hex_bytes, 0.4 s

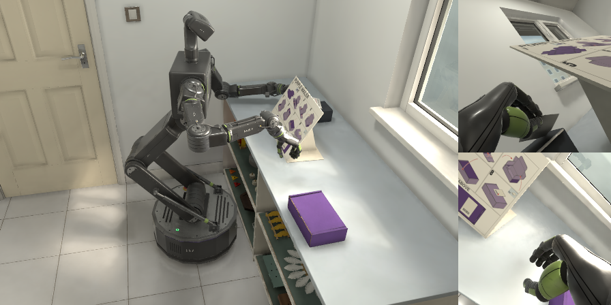R 261 993 1439, -1 100 1, 95 1 30, 31, tips 15 24 124, 21 70 125, 4 70 125, -12 71 122, -27 73 109. L 431 1016 2032, 72 44 -53, -36 90 25, 0, tips 15 -42 124, 21 -53 125, 4 -52 125, -12 -50 121, -27 -49 109. Base. Camera 1905, 1 56 83, 100 -1 0

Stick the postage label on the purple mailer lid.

802802800800800800ACF80080080080080080080080080080080080080080080080768961D800800800FFF800800800800800800800800800800800800800800800800800800
